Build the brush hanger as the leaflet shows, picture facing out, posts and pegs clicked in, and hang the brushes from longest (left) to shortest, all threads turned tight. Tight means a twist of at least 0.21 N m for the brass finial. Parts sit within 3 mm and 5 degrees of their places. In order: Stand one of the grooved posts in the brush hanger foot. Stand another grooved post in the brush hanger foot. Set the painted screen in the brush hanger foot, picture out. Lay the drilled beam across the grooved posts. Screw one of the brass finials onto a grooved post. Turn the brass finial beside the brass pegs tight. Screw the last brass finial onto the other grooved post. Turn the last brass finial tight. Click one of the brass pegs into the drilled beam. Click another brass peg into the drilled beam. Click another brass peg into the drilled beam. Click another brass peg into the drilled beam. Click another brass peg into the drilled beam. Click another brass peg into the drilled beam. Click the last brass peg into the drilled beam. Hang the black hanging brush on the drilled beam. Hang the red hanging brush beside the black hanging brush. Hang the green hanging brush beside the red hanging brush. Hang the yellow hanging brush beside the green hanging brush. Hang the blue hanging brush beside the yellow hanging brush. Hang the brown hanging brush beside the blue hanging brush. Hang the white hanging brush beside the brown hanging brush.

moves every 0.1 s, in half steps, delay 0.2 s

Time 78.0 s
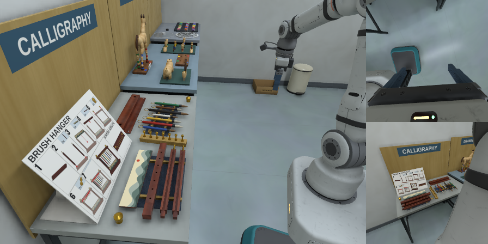C535 R603615486500600500535500594110e619519402

hold
R490500490
R473500475
R453498455499500498500
R435498439
R427498427498500497500
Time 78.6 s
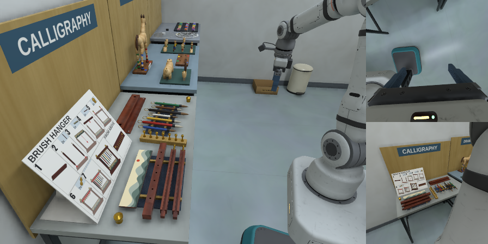C535 R599615482501600500535500594110e618518399

R425500422
R425500422
R425500419
R425498419497500500500
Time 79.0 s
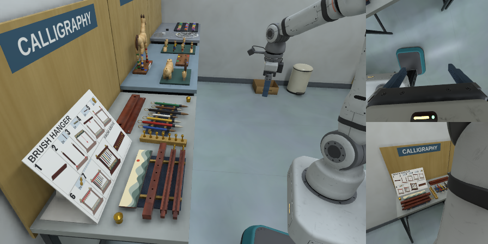C535 R584615467502600499535500594110e618517391

R427500418
R427500418
R428500416
R430500415
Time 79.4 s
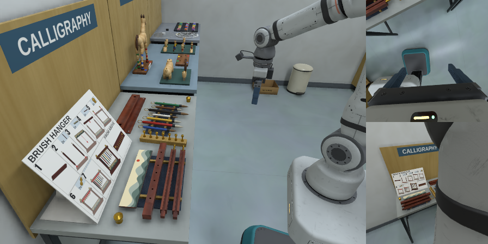C535 R567615448503600499535500594110e619516385

R430500415501500502500
R430500415
R432500414500500503500
R433500413
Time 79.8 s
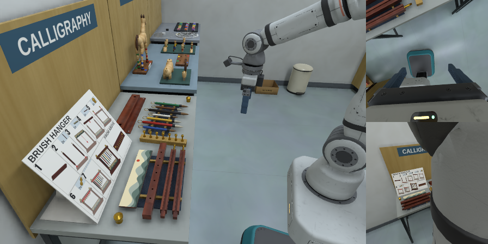C535 R554615431503600500535499594110e620516382

R436500413500500503500
R442500421
R453500435500500503500
R470500457500500503500
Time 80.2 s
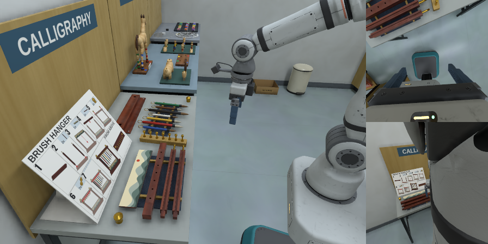C535 R543615416502600500535499594110e618516381

R485498481
R496498495
hold
hold
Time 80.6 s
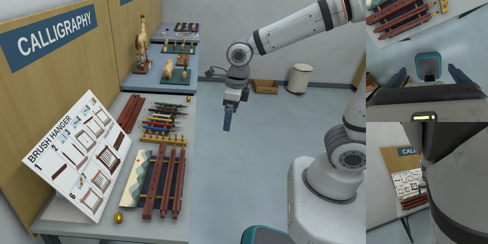C535 R539615411500600500535499594110e617516381

B500500499
B500500495
B500500486
B500500473
R501500502 B500500459
B500500446
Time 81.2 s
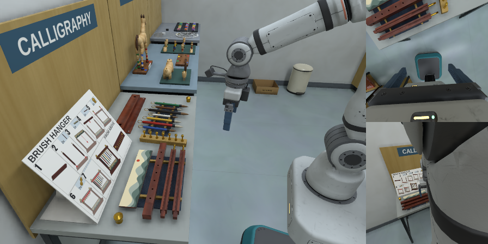C535 R539615412500600500537500593110e617516381

R501500502 B500500433
B500499422
R500500503 B500499411
B500499402
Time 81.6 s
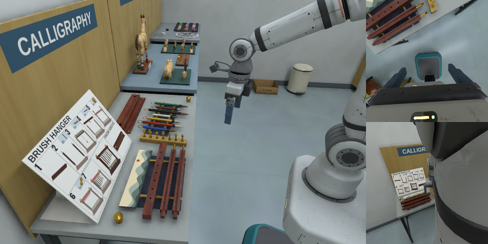C535 R545615423500600500547500588110e618516384

B499499392
B500498385
R502500501500502500500 B500497380
B500497377
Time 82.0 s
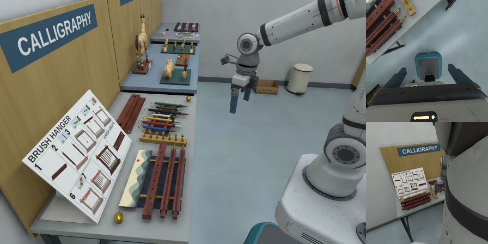C535 R558615443500600500566500575110e620516387

B500497374
B500495374
R500502504 B499496375
B499495377
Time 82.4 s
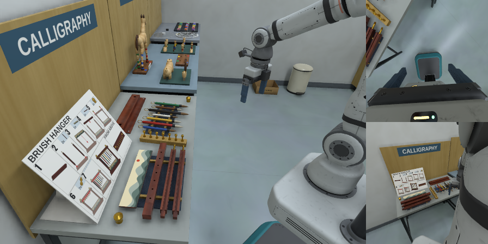C535 R574615458500600500581500559110e623516390

B501492386
B500493395
R497500495 B496495404
B498491417
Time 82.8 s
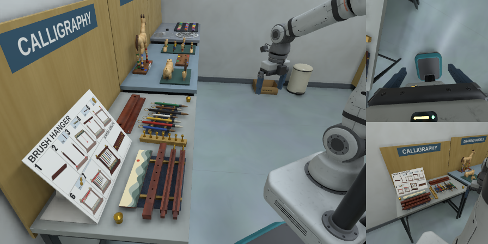C535 R597615471500600500594500535110e627516393

B497491427
R496498498 B496491434
B497489447
R502502504500498500500 B497489459
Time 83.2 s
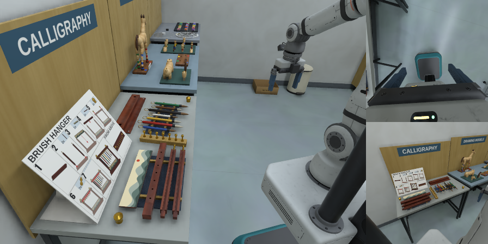C535 R611615476500600500598500521110e629516394

B497489471
B498488483
R500500502 B502488490
R496500501 B508488494
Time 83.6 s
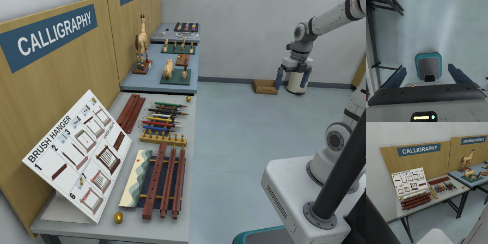C535 R617615478500600500599500517110e630516395

B517488500
B523489508
R500500500 B530490515
B535491517
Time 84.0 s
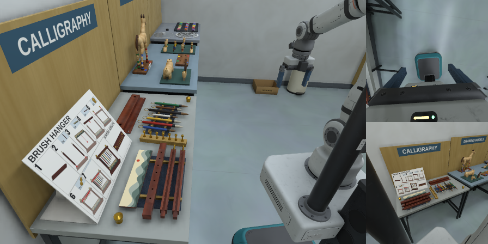C535 R620615486500600500599500513110e630516402

B541491518
B546492518
B550493519
B553494519
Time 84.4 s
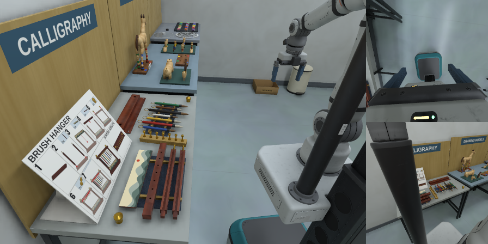C535 R618615502500600500599500513110e628516419

B555494519
B557495519
B557496519
B557497520
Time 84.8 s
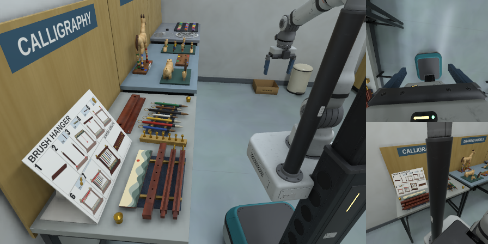C535 R615615524500600500599500513110e626516441

B556497520
B554498520
B551499520
B548499520
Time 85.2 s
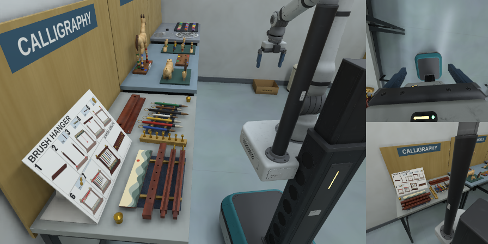C535 R612615547500600500599500513110e623516463

B543500520
B538501520
B532501519
B526502517
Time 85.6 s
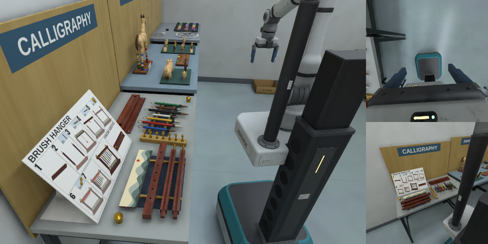C535 R609615565500600500599500513110e620516481

B519502515
B513502513
hold
B503503511
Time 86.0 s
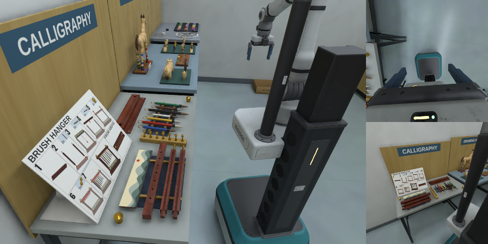C535 R606615573500600500599500515110e619516489

B502503516
B504504524
R498502502 B506504534
R498500500 B509504544
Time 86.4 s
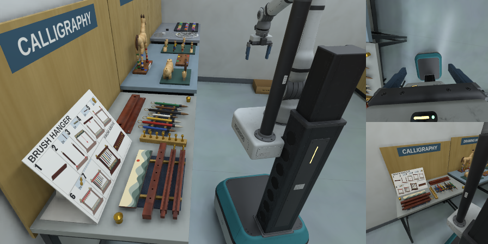C535 R604615573500600500598500517110e619516491

B511504554
B513504563
B515505572
B517505580
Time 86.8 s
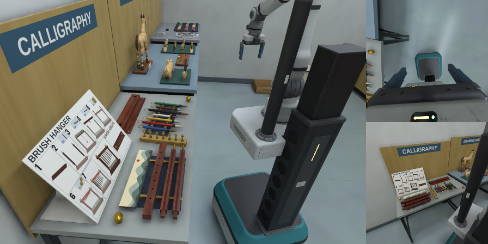C535 R590615575500600500596500529110e616516494

B518505586
R500500500 B519506591
B521508596
R494502499 B522508595
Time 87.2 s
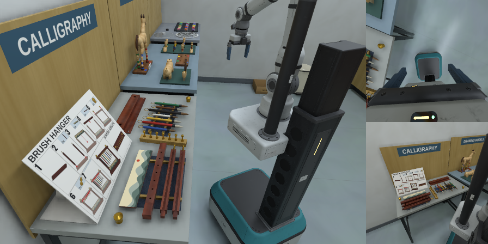C535 R568615573500600500587500549110e610516499

B521506597
B524510599
B525510598
B520506594
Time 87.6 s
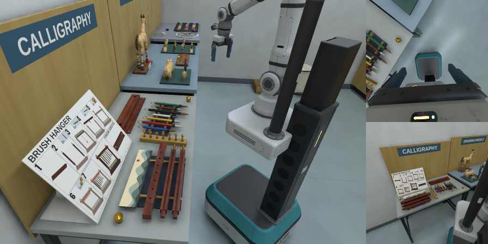C535 R539615564501600500572499569110e599516503

B523510592
B524513587
B520507582
B521511582
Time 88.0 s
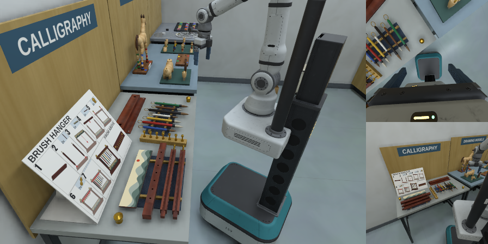C535 R516616549501600500551499586110e590516506

B522514577
B518509572
B517511570
B515514564
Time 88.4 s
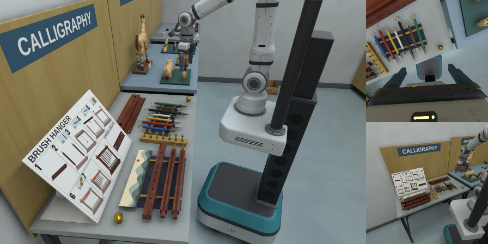C535 R500615533500600500532500595110e580516507

B511511560
R510494508 B509513556
R500498500 B509516546
B507514539
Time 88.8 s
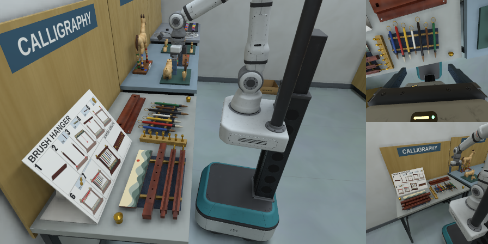C535 R489615518500600501517499599110e573516505

B505515535
B504516525
R497502499 B501516516
R502498506
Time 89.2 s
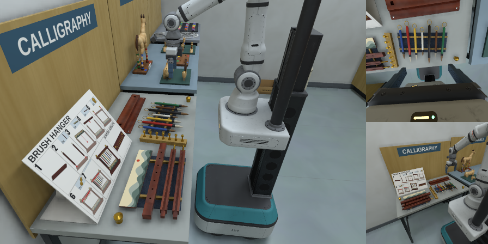C535 R485615511500600501509499600110e569516504

R501500504
hold
R500500500
hold
